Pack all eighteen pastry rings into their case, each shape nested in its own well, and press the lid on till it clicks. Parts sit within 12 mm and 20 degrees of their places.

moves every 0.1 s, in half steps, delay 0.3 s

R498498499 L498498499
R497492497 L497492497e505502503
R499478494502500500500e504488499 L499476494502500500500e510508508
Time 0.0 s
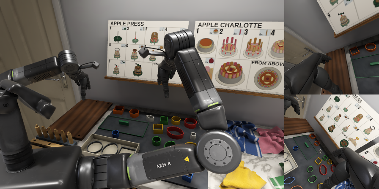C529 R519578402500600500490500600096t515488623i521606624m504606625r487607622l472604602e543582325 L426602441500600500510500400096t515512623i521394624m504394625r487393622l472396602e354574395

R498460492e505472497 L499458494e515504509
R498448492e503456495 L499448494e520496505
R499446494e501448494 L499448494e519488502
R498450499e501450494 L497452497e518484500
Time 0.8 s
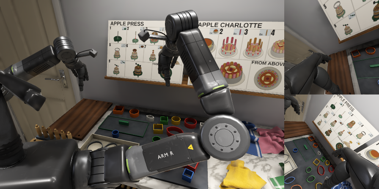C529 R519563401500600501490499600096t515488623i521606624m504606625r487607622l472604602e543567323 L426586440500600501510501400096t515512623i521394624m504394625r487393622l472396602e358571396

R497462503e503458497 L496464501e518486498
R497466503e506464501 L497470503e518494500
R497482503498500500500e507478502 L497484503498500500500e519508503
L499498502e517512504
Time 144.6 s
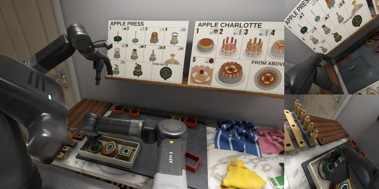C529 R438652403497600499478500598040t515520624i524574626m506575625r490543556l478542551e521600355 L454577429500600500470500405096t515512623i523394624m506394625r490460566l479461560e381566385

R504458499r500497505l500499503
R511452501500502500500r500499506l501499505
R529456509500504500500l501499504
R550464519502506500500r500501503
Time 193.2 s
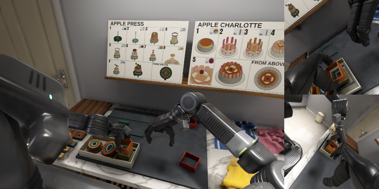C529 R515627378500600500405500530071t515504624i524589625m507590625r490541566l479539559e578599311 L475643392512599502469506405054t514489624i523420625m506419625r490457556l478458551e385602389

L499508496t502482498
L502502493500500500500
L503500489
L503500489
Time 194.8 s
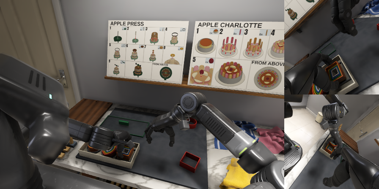C529 R515627378500600500405500530071t515504624i524589625m507590625r490541566l479539559e578599311 L476650390507599512468514406054t514489624i523420625m506420625r490457556l478458551e391605390

L500504498t503482498m500508499
hold
hold
R502500500500506500500 L498502499t502488499i500506499m500506499
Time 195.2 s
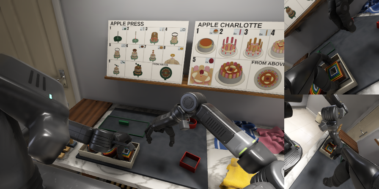C529 R515627378500600500405500530071t515504624i524589625m507590625r490541566l479539559e578599311 L477652390507599512468514406054t514489624i523420625m506419625r490457556l478458551e391606389

R506500499500514500500 Lt500497500i500501500m500501500
R512502497500522500500 L500504498t500501500i500499500m500499500
R516502498500530502500 Lt500501500i500499500m500499500
R520504499502534501500 L498502499t500502500i500498500m500498500
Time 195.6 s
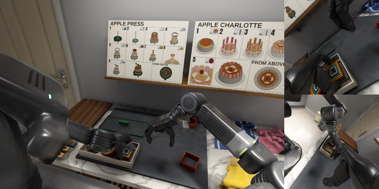C529 R516627378500600500406500535071t515504624i524589625m507590625r490541566l479539559e578599310 L476652390507599512468514406055t515489624i524419625m506419625r490457556l478458551e391606389

R522504499502536501500 L498498499t500503500i500498500m500498500
R522506497500538500500 L498482499t500504500i500497500m500497500
R522506497500540500500 L498462499t500505500
R520506497502540501500 L494442499t500502500r500502502l500501502e498462507
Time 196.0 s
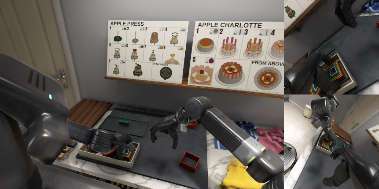C529 R519628378499600501415499553071t515504624i524589625m507590625r490541566l479539559e580599305 L477652390507599512468514406058t514490624i524417625m506417625r490457556l478458551e391606389

R520506497502538501500 L488432501t501499500r500501504l501502503
R520506497500538500500 L467438508498500500500r501503505l501502506
R522506499502538500500 L445452518496500501500r500501506l500500504
R520506499502538500500 L418468526495500503500r500500504l500500503
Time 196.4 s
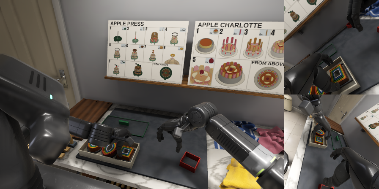C529 R525630378498600502437497577071t515504624i524589625m507590625r490541566l479539559e584599296 L476642390507599512468514406065t514494624i524415625m506414625r490459558l478459553e390600390

R520506499502538500500e505492478 L400480531493500504500r500499503l500500502
R520506499502538500500 L394488530493500504500r500500502
R520506497502538500500 L396490530495500503500r500500502
R522510497500538500500 L395492532495500503500l501500501e391488442
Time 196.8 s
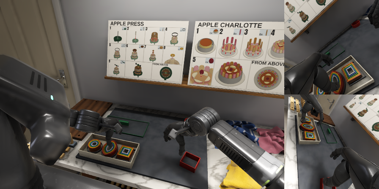C529 R529632378498600503458497591071t515504624i524589625m507590625r490541566l479539559e584599292 L463635395505599509468510406063t515493624i524414625m506414625r490459563l478460557e379596389

R522508499502538500500 L395494532495500503500r500500501e397486435
R522510499502540500500 L395496532494500501500e401490425
R522508499502538500500 L397498532496500501500l500501501
R522510499500538500500 L395502532497500503500
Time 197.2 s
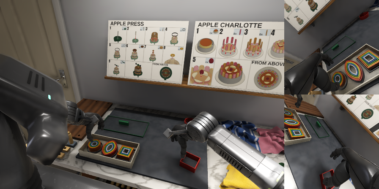C529 R535634378499600504488496599071t515504624i524589625m507590625r490541566l479539559e585598289 L438633402502600504468505405063t515493624i524414625m506414625r490459565l479460559e349593375

R520512497500538500500 L397506532497500503500
R522512499502538500500 L397508532
R522510499502538500500 L398504531498500500500
R522510499501538498500 L408484529
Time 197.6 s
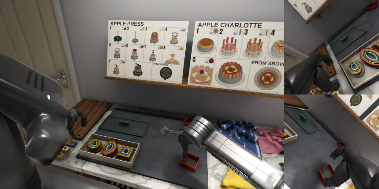C529 R540636378500600505517495598071t515504624i524589625m507590625r490541566l479539559e585599289 L415634409501600501468502405063t515493624i524414625m506414625r490460566l479461560e332592358

R522512499501538498500 L420466526
R520512499500534500500 L443458518
R518514500500528500500e496504516 L462464511
R513518501500518500500e497502511 L483478504
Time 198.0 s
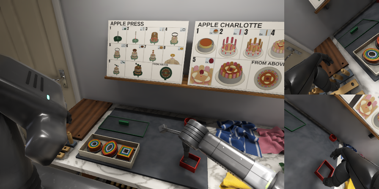C529 R545639377503600506544493590071t515504624i524589625m507590625r490541566l479539559e584601292 L396631416501600500467501405063t515493624i524414625m506414625r490460566l479461560e324591345

R508520500500512498500
R504518499
R502514500
R502508500500500500500
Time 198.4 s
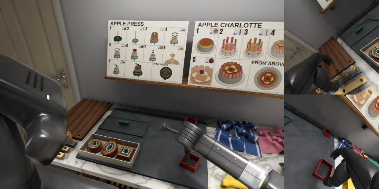C529 R547642378503600506556493582071t515504624i524589625m507590625r490541566l479539559e584602294 L390627417501600500468501405063t515493624i524414625m506414625r490460566l479461560e323590343

hold
R500500498
hold
hold
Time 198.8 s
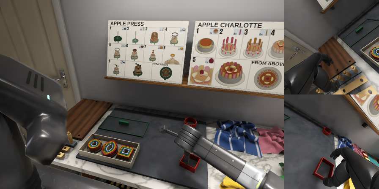C529 R548645378504600505558493581071t515504624i524589625m507590625r490541566l479539559e583603294 L390627417501600500468501405063t515493624i524414625m506414625r490460566l479461560e323590343

R502498500
hold
hold
R502498500
R504498499 L502500501
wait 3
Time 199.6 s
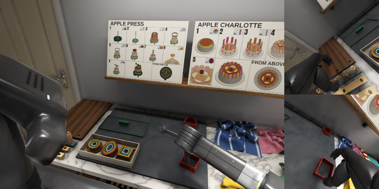C529 R548645378504600506558493581071t515504624i524589625m507590625r490541566l479539559e583603294 L390627417501600500468501405063t515493624i524414625m506414625r490460566l479461560e323590343

R502512500
R502526500
R501532498
R500528498
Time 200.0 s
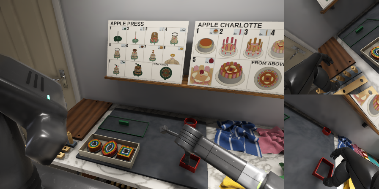C529 R548645378504600506558493581071t515504624i524589625m507590625r490541566l479539559e583603294 L391627417501600500468501405063t515493624i524414625m506414625r490460566l479461560e323590343

R500520500
R500510500
hold
hold
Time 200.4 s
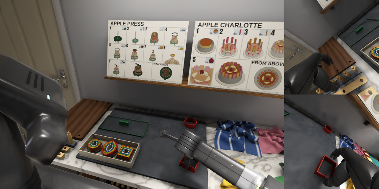C529 R548651377504600505558493581071t515504624i524589625m507590625r490541566l479539559e583606293 L391627417501600500468501405063t515493624i524414625m506414625r490460566l479461560e323590343

R500500498t500503500i500497500m500497500
Rt500505500i500495500m500495500
R502502500t500505500i500495500m500495500
Rt500501500i500495500m500495500
Rt500504500i500498500m500499500
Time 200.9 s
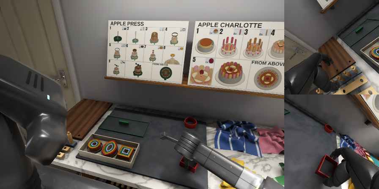C529 R548652378504600506558493581070t515504624i524589625m507589625r490541566l479539559e583606293 L391627417501600500468501405063t515493624i524414625m506414625r490460566l479461560e323590343

R500496498t501512500i499496500m500496499r500500498l500501499
R500482498t501519499i499493500m500494499r500500497l501500497
R500466500t501519499i499492500m500492499l501500497
R498450500t501519499i500490500m500491499r500500497l501501497
R490444502500498502500r500500497l501500497
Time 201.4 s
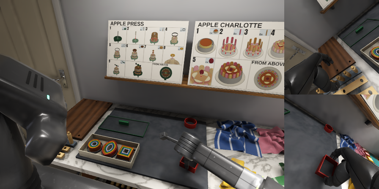C529 R548651377504600505558493581063t515508624i524585625m507585625r490541564l479539558e583606293 L391627417501600500468501405063t515493624i524414625m506414625r490460566l479461560e323590343

R470448505500496502500l500500498e496480526
R449458509500492502500r500500497l500500498
R425472514499490502500
R408484519499488504500
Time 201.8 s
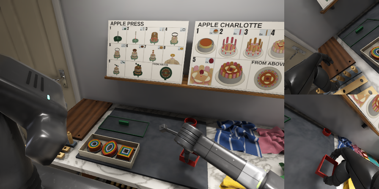C529 R545641378503600506557493582062t515508625i524585626m507585625r490540561l479539554e583602296 L391627417501600500468501405063t515493624i524414625m506414625r490460566l479461560e323590343

R400488520499488504500t501519498m499491499r500501498l500501499
R400492519499486504500e460502580
R401496518499486504500e457500576
R401498516499486504500r500501499l500501499e452504574 L501496498
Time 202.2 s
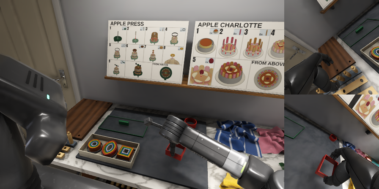C529 R529637381501600506551495586062t515508625i524585626m507585625r490540559l479540553e579602306 L391627417501600500468501405063t515493624i524414625m506414625r490460566l479461560e323590343

R401500516497488505500e444508574
R401502518499488504500e439508569
R400506519499486504500i499490499r499501499l500501499e436508565
R405508517499488504500e436508557
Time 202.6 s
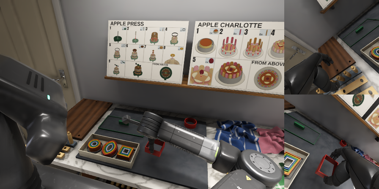C529 R508636385498600504542497591062t515508624i524585626m506585625r490542557l478541552e570603323 L391627417501600500468501405063t515493624i524414625m506414625r490460566l479461560e323591343

R417510514499488504500e442510547
R433510512499490504500e453508534
R456512507
R476512502500496502500
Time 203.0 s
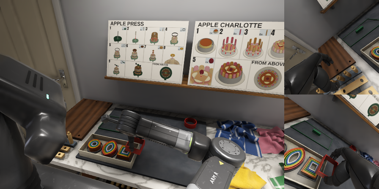C529 R485638390494600502533500594062t515508624i524585625m506585625r490543556l478542551e554605340 L390627418501600500468501405063t515493624i524414625m506414625r490460566l479461560e323590343

R492512500500498502500
R500508498
hold
R501500498
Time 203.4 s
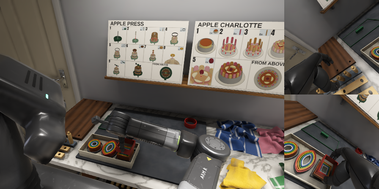C529 R478641391493600502530501595062t515508624i524585625m506585625r490543556l478542551e549607342 L391627418501600500468501405063t515493624i524414625m506414625r490460566l479461560e323590343

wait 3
R502500500
R502504500
R502508500498502500500
R501510498
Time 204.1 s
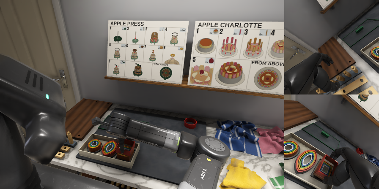C529 R478642391493600502530501595062t515508624i524585625m506585625r490543556l478542551e549608342 L391627418501600500468501405063t515493624i524414625m506414625r490460566l479461560e323590343

R499508496500500500500
R497504495
R494502493501500498500
R495504495504500493500
